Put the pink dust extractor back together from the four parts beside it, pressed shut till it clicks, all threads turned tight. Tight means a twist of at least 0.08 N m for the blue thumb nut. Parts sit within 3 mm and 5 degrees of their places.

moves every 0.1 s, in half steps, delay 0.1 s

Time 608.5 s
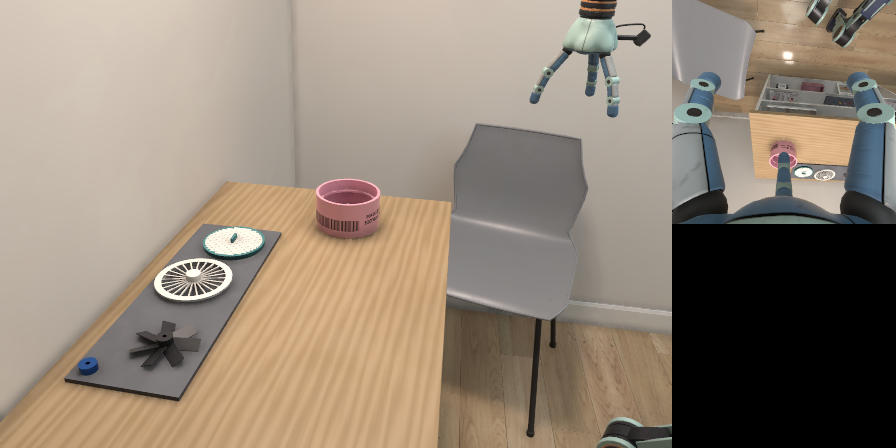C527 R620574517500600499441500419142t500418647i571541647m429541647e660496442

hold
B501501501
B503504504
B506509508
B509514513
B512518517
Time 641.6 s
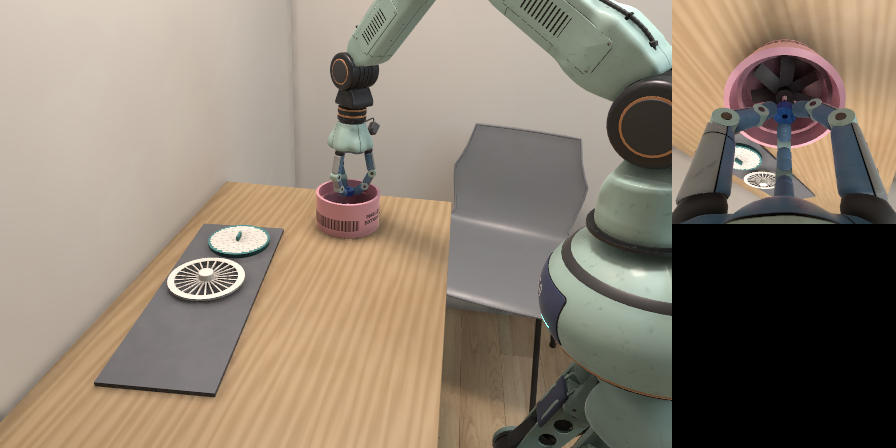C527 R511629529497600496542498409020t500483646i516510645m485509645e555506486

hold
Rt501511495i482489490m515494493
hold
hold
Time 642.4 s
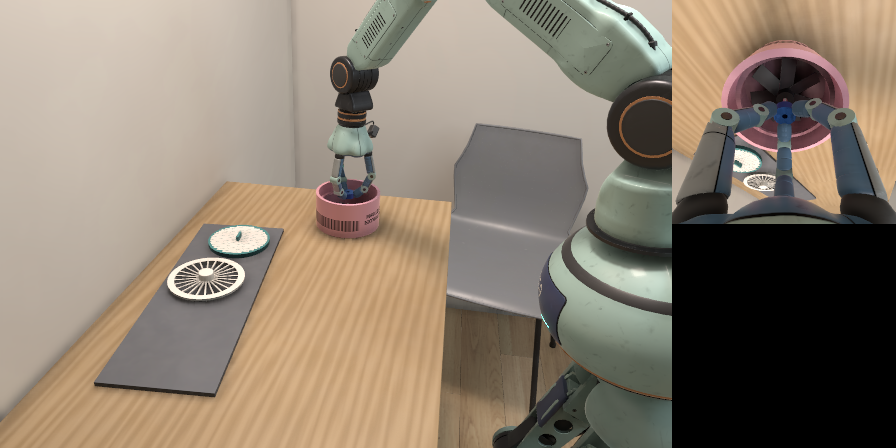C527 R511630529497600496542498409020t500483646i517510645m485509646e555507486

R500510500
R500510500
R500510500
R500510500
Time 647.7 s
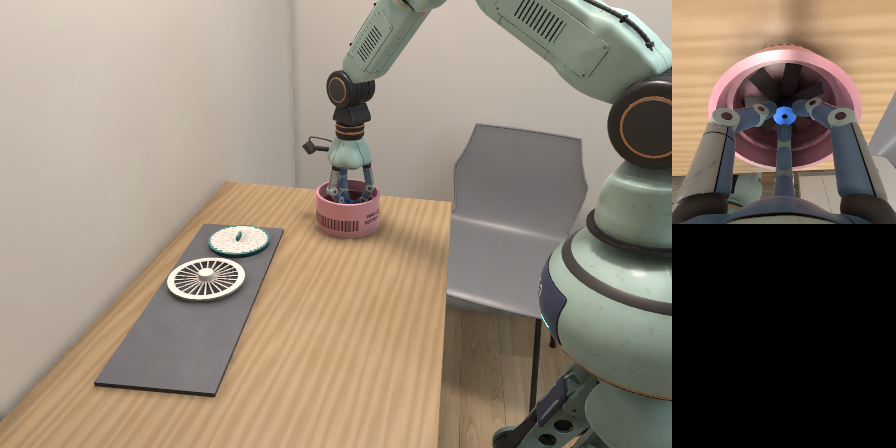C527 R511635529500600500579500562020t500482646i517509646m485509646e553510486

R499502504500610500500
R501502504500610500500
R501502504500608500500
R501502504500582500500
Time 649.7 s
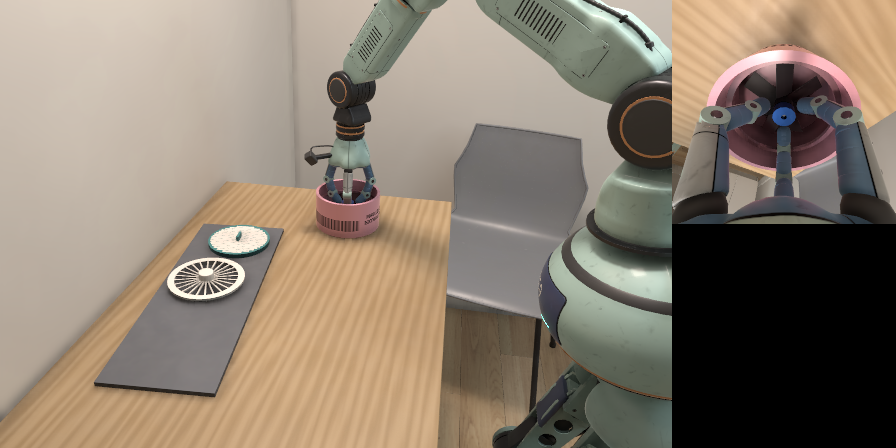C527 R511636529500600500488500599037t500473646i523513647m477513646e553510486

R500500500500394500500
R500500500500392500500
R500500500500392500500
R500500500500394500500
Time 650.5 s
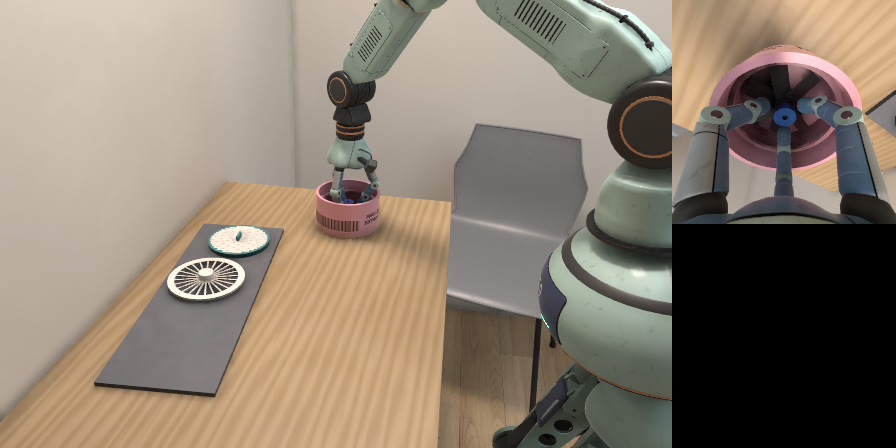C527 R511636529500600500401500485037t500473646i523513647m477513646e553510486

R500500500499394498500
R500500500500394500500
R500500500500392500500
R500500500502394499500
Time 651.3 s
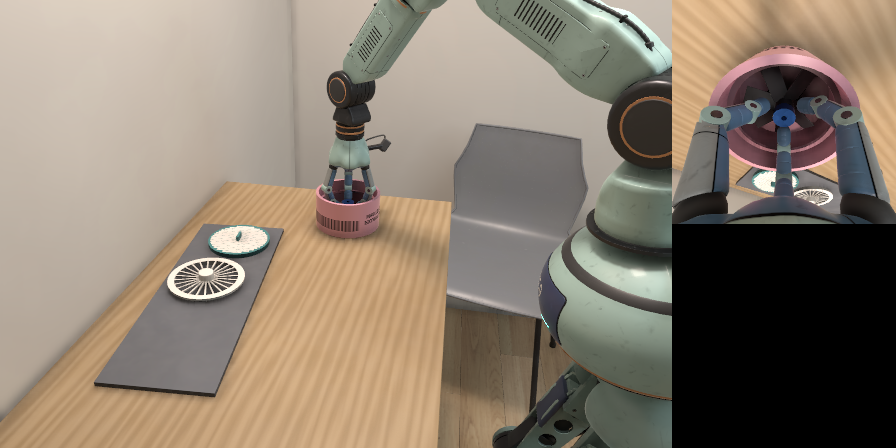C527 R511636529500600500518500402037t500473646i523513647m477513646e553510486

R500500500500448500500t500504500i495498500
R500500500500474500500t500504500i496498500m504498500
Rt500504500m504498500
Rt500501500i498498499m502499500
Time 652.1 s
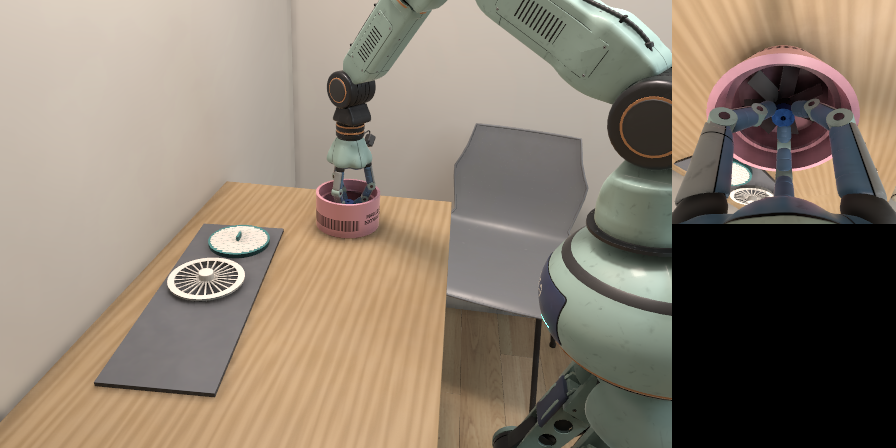C527 R511636529500600500547500412021t500481645i516509646m484510646e553510486

R501500502500572500500t500508496i486492493m512492493
R499498503500592500500t500506498i489494495m509494496
R499498503500604500500t500506497i488493494m510493495
R501500502500606500500t500508497i486492493m512492494
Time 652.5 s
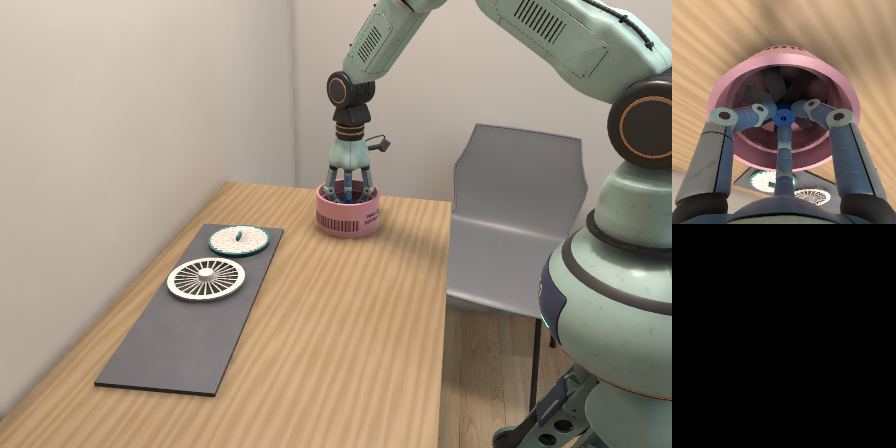C527 R511636529500600500491500400021t500482645i516509646m484510646e553510486

R501500502500604500500t500509496i484491491m514490492
R499500503500604500500t500510495i483490490
R499500503500604500500
R501498502500604500500
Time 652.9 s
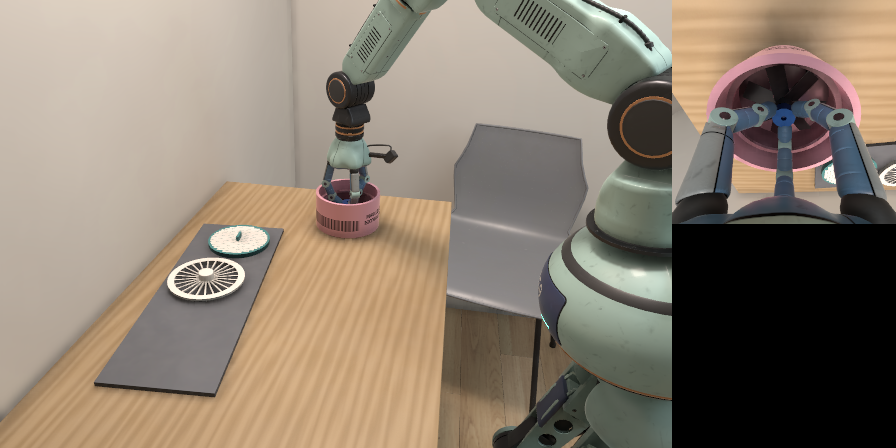C527 R511636529500600500417500445020t500482645i516509646m485510645e553510486

R501498502500604500500
R501500502500604500500m513489492
R501500502501604502500
R501498502501606502500
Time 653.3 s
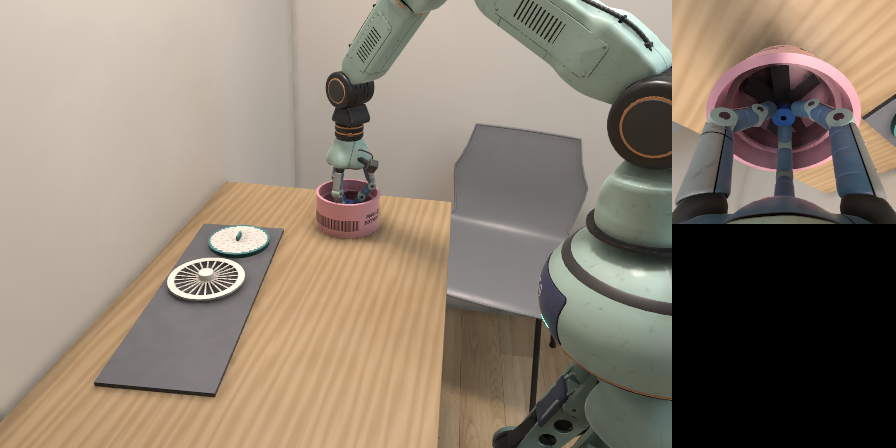C527 R511636529500600500402500518020t500482645i516509646m485510645e553510486

R501498502500606500500
R501500502500604500500
R503500501500604500500
R503498501500604500500
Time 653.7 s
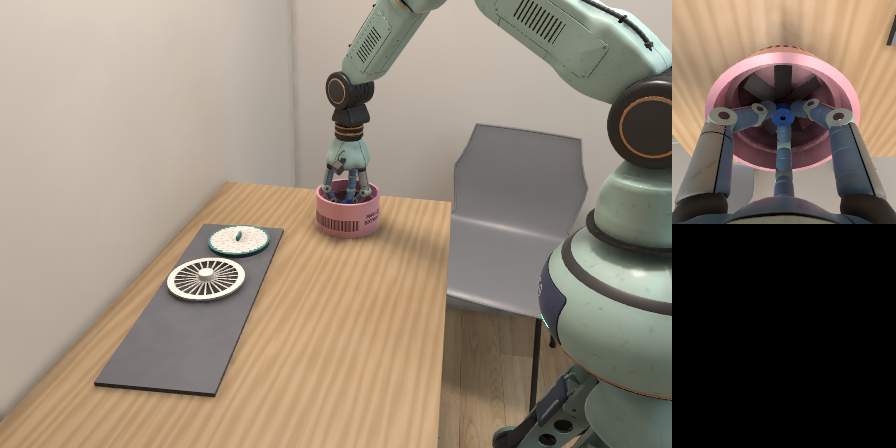C527 R511636529500600500444500583020t500481645i515508646m485509645e553510486

R502498499500604500500
R502500499500604500500
R502500499501604502500
R502498499501602502500
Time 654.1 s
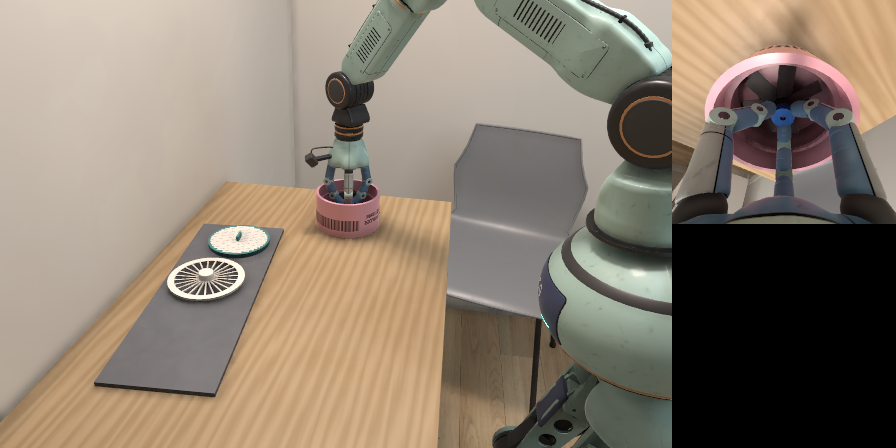C527 R511636530500600500518500598020t500481645i515508646m484509645e553510486

R502498499498606501500i484492491
R500500500498606501500
R500500500500604500500
R499498498500602500500
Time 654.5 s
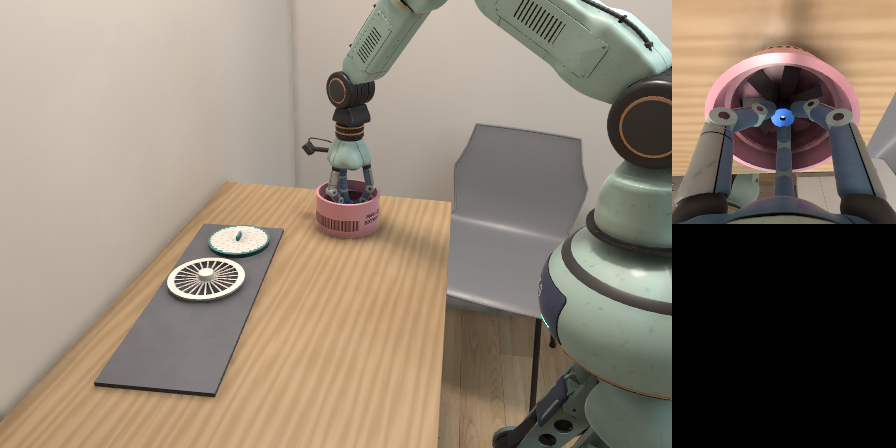C527 R511636530500600500583500556020t500481645i515509646m484509645e553510486

R499498498500604500500
R500498500500606500500
R498498501500602500500
R498500501500600500500
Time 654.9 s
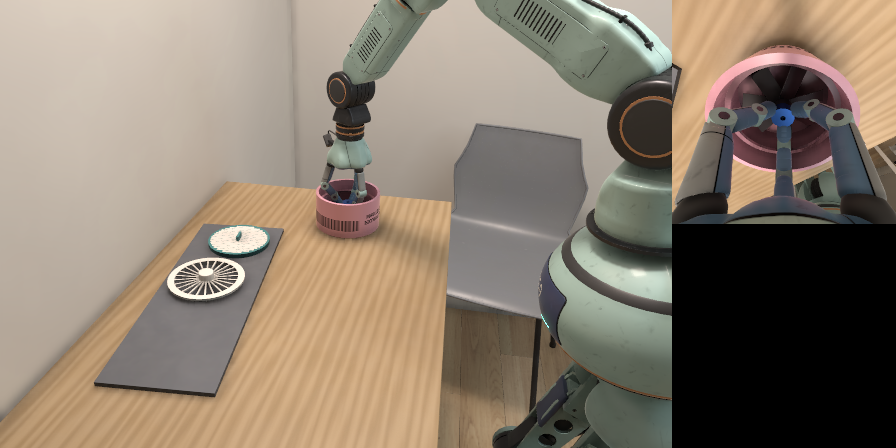C527 R511636529500600499598500482020t500481645i515509646m484509645e553510486

R498498501500578500500
R498498501500550500500t500508497i488493494m510492495
R498498501502518499500t500503499i496498498m504497498
R498498501502488499500t500499500i501500500m499500500
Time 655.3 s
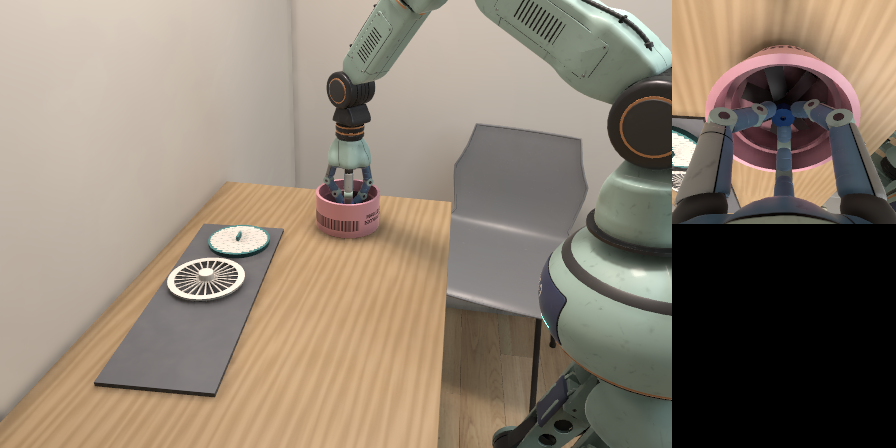C527 R511636529500600500584499446021t500481645i515509646m484509646e553510486

R498500501500446500500t500497500i503501500m497501500
R498500501500412500500t500495500i503502500m497502500
R500500500500396500500t500496500
R500500500500394500500t500499500
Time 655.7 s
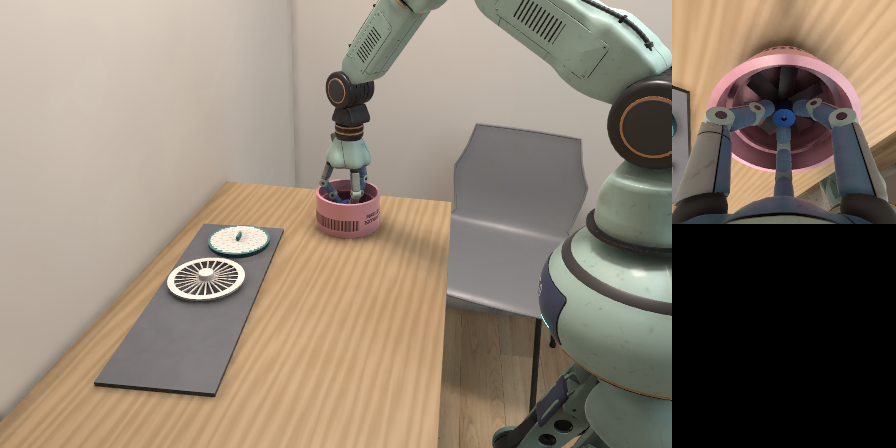C527 R511636530500600500600500499029t500477645i518511646m481511646e553510486

R500500500500394500500t500499500i503501500m498501500
R500500500500392500500t500499501i503501500m498501500
R502500499500392500500t500498501i503501500m498501500
R502500499500392500500t500498501m498501500
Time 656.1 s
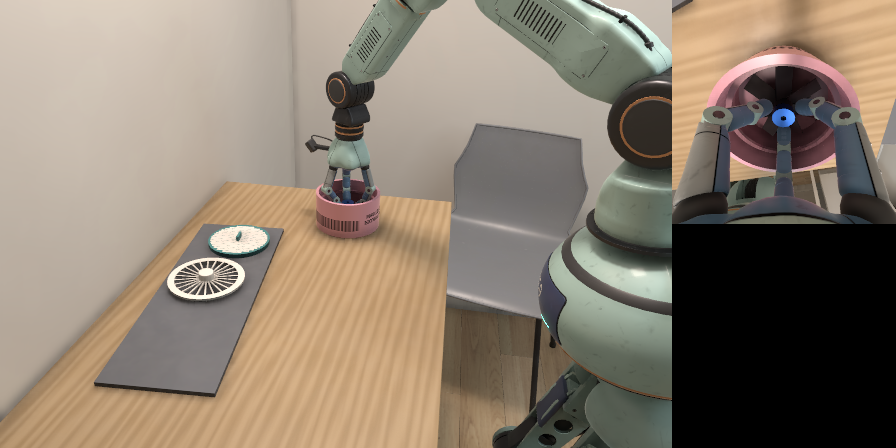C527 R511636530500600500577500564032t500476646i521512646m479512646e553510486

R500500500500394500500i502501500
R500500500500392500500
R500500500500394500500t500499500
R500500500500392500500
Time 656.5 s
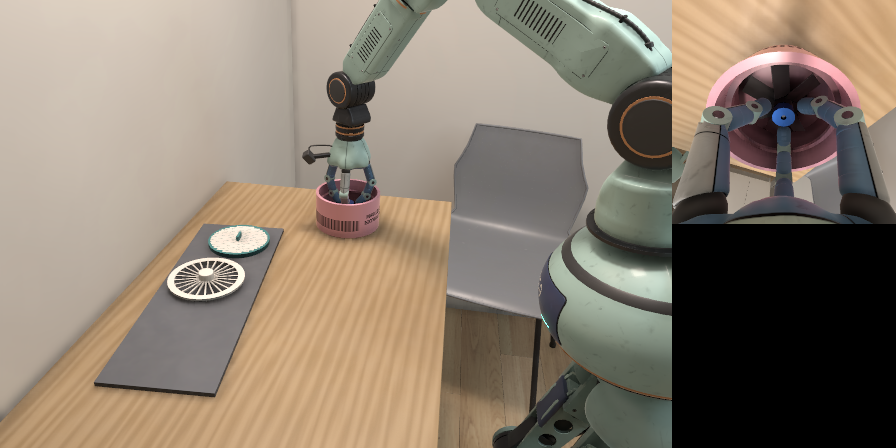C527 R511636529500600500498500600036t500474646i523513646m477513646e553510486

R500500500500394500500
R500500500500392500500
R500500500501392497500
R500500500501394497500
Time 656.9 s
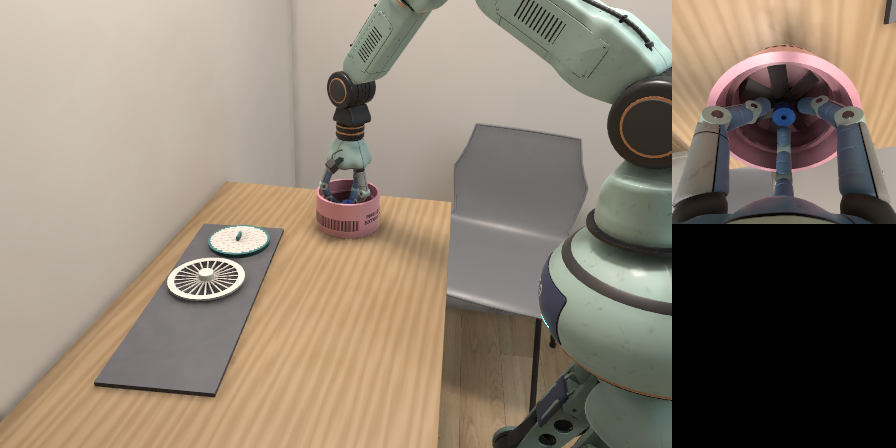C527 R511636529500600500427500568036t500474646i523513646m477513646e553510486

R500500500500392500500
R500500500500392500500
R500500500500394500500
R498500501500394500500
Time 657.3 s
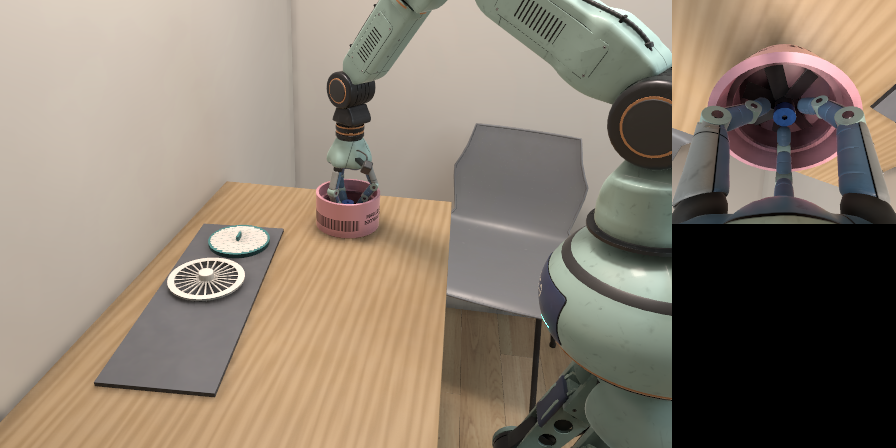C527 R511636529500600500400500494036t500474646i523513646m477513646e553510486

R500500500500396500500
R500500500502394499500
R500500500502394499500
R500500500499394498500
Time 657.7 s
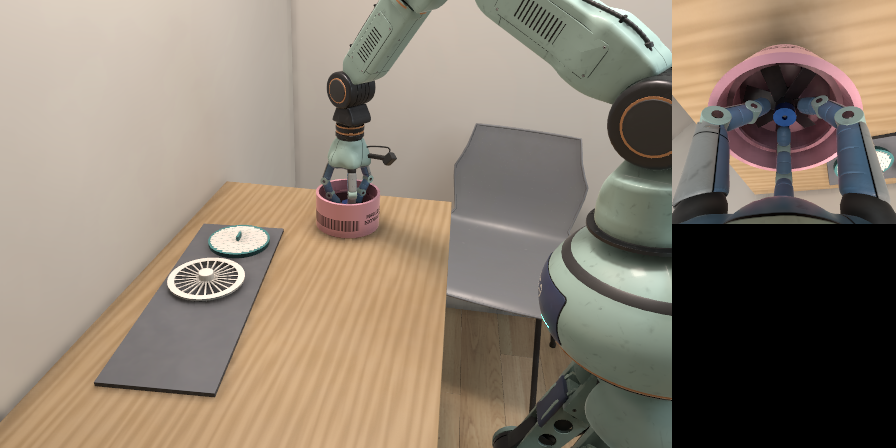C527 R511636530500600500434500425036t500474646i523513646m477513646e553510486

R500500500499392498500
R500500500500392500500
R500500500500394500500
R500500500500400500500t500504500i497498500m503498500
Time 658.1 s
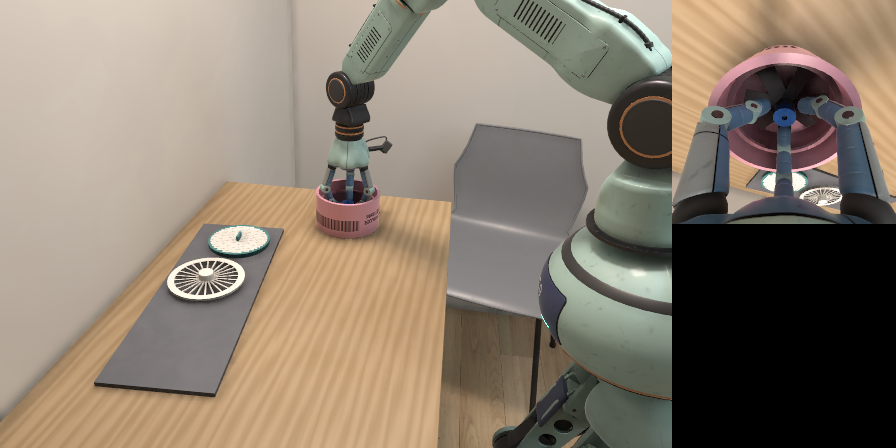C527 R511636529500600500499500400036t500474646i523513646m477513646e553510486

R500500500500422500500
R500500500500448500500t500504500i497498500m503498500
R500500500500474500500t500504500i496498500m504498500
Rt500504500
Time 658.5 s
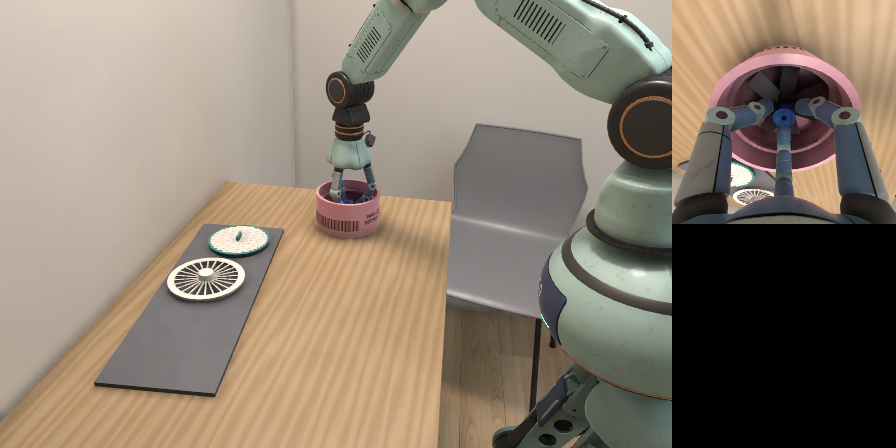C527 R511636529501600500549499413028t500478646i520511646m481511646e553510486

Ri497498500m503498500
Rt500502499i498499499m502499499
R500500500501504502500t500506498i493496497m507496497
R500500500501522502500t500509496i489493494m512493494
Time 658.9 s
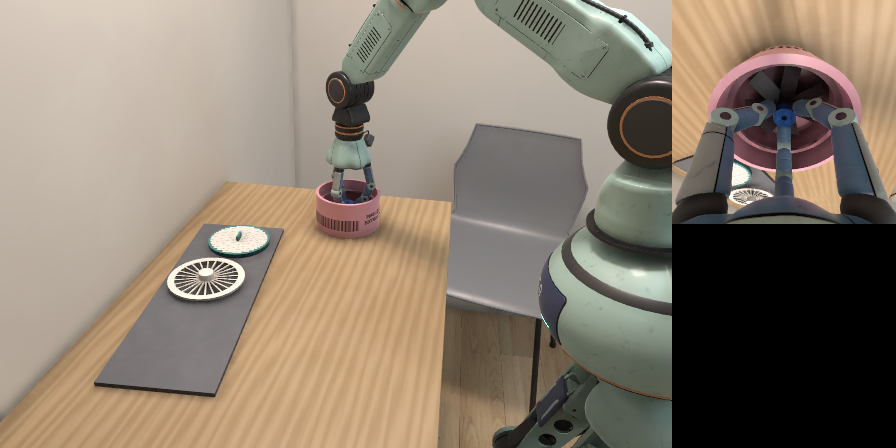C527 R511636530500600500549499413024t500481646i517510646m483510646e553510486

R500500500500546500500
R500500500500574500500t500509496i488494494m512493494
R500498500500592500500i488495495
R500498500500602500500t500509496i487495494m511492494
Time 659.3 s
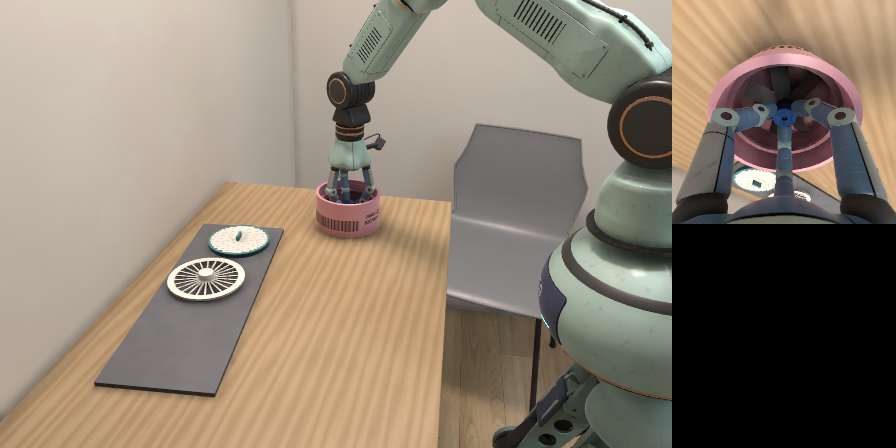C527 R511636530500600500509500400021t500482646i517508645m484510646e553510486

R500500500500604500500t500511495i485494493m513491493
R500500500500604500500t500512495i484493492m515490492
R500498500498606501500t500512494m515489491
R500498500498604501500i484493492
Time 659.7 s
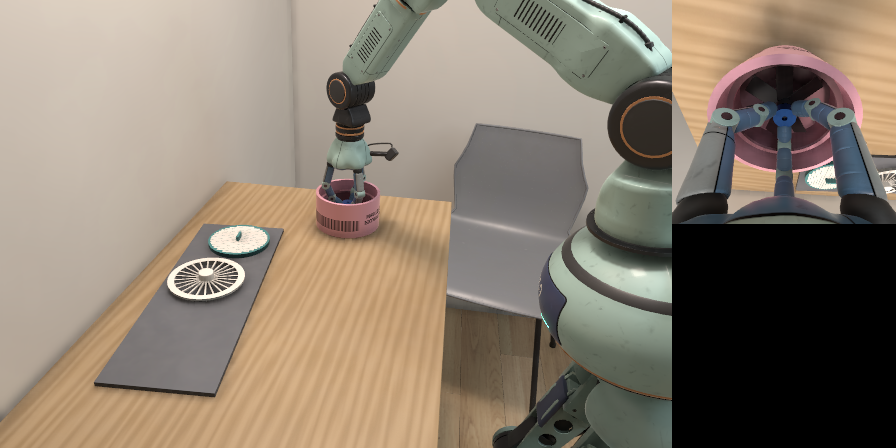C527 R511636529500600500436500423020t500483646i516509645m484510646e553510486

R498500501500602500500t500511495m514490492
R498500501500602500500
R498498501500604500500
R498500501500606500500i485495493
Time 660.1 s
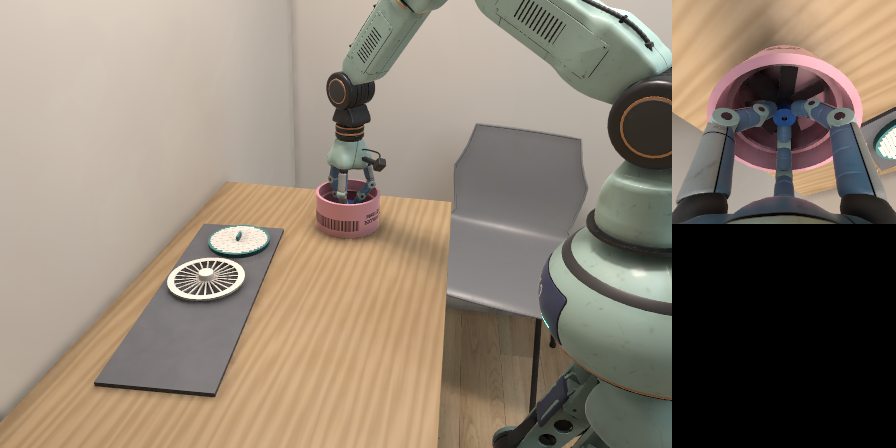C527 R511636529500600500401500490020t500482646i516508645m484509646e553510486

R498500501501604502500
R501498502501604502500t500511495m513491493
R501500502500604500500
R499500503500606500500i486495493
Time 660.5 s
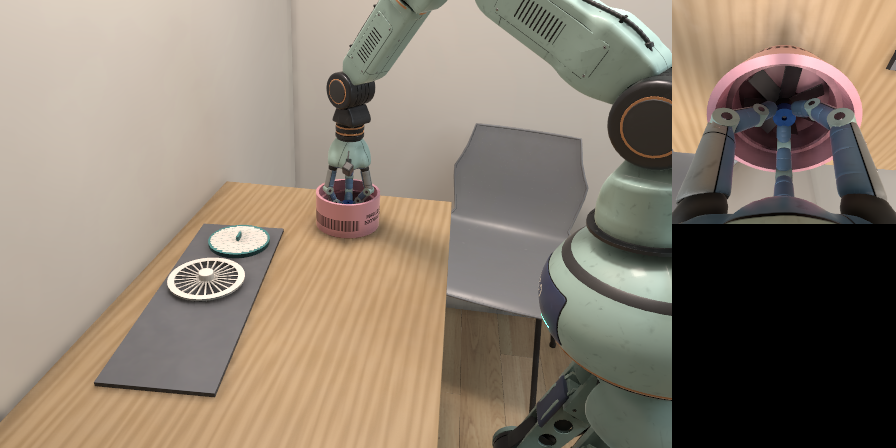C527 R511636529500600500429500571020t500482646i516509645m484509646e553510486

R499498503500602500500m512491493
R501500502501604502500t500510495i486496494
R501500502501606502500
R501500502500606500500
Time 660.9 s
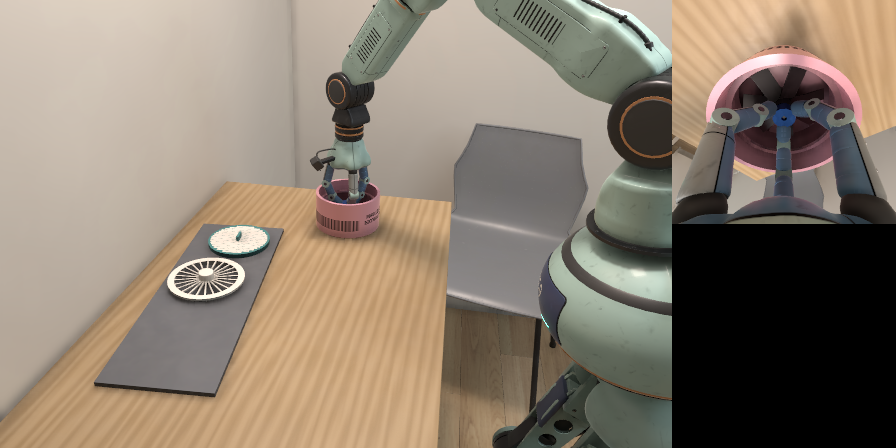C527 R511636529500600500489500599020t500482646i516509645m484509646e553510486

R501500502500606500500
R501500502500604500500
R503500501501604502500t500512495i486495494m514492493
R503500501501604502500
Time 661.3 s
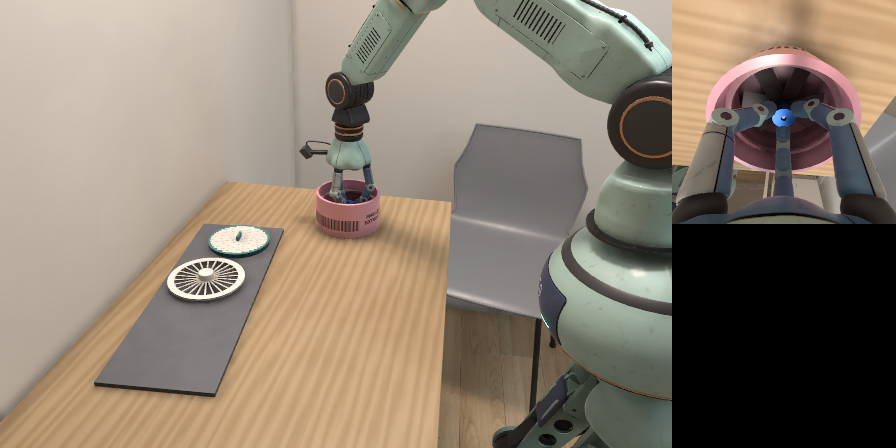C527 R511636529500600500570500571020t500482646i515509645m483508646e553510486

R502500499500602500500
R500500500500606500500
R500500500500606500500t500510495i488496494m513492493
R502500499500606500500t500509496m512492494
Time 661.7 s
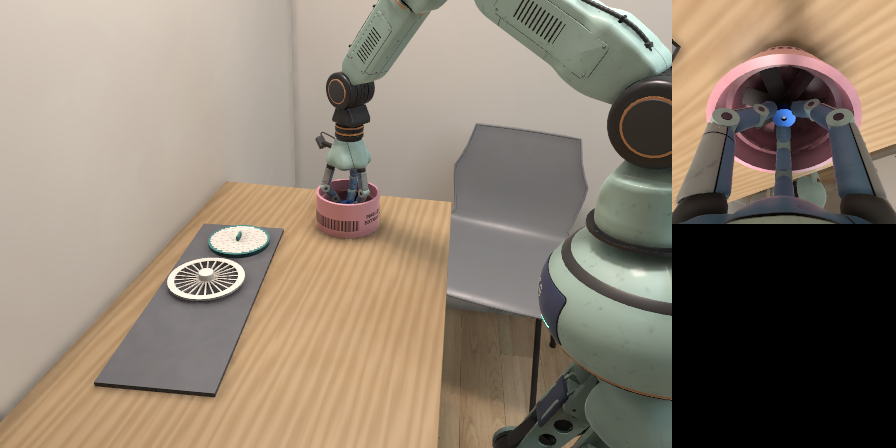C527 R511636529500600500600500502020t500482646i515509646m483509646e553510486

R502500499500600500500i490496495m511493494
R500500500500578500500t500508496
R500500500500550500500t500506497i492497496m508495496
R500500500500518500500t500502499i497499499m503498499
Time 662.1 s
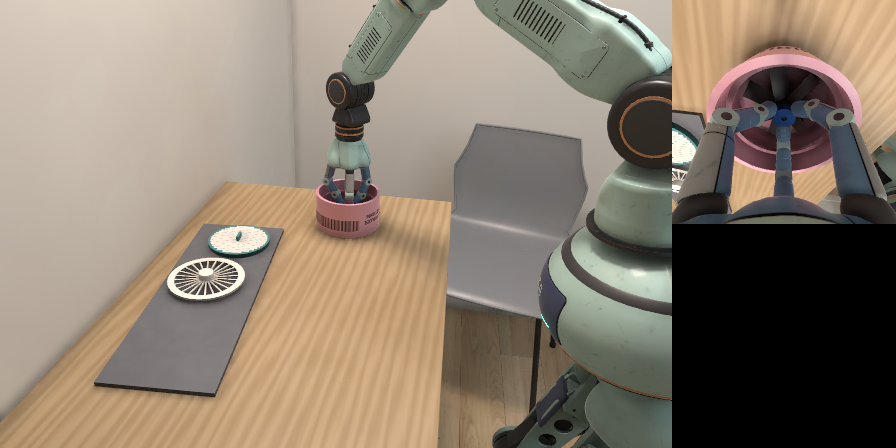C527 R511636530500600500586500449021t500482646i516509646m483509646e553510486

R500500500500488500500t500499500i501500500m499500500
R500500500500450500500t500497500i503502500m497501500
R500500500500416500500t500495500i504502500m496502500
R500500500500402500500t500493500i506503500m495504500
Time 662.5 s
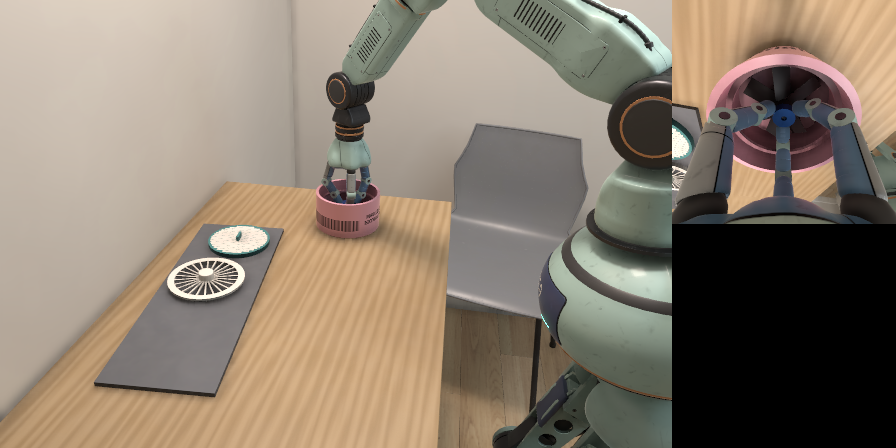C527 R511636530500600500597500477027t500479646i518510646m480510646e553510486

R500500500500398500500t500495500
R500500500500400500500m498502500
R500500500500398500500
R500500500500398500500
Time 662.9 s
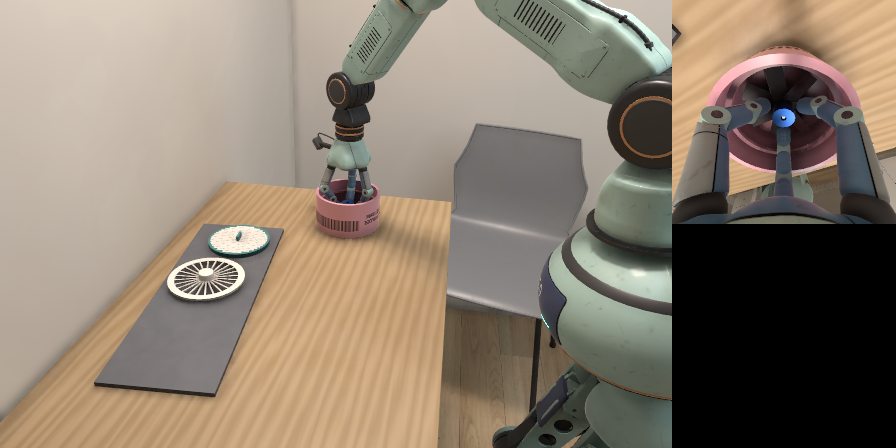C527 R511636529500600500587500550036t500474646i523513646m477513646e553510486

R500500500500400500500
R500500500500402500500
R500500500500400500500
R500500500500400500500
